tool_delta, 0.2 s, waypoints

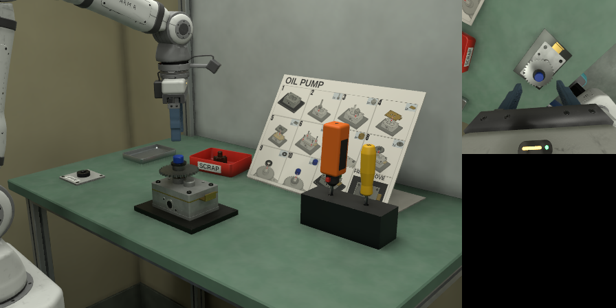R -125 299 1188, 0 100 0, 2 0 -100, 71. Camera 491, -1 29 96, 100 2 0

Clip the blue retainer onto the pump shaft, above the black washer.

R500500482500500500500
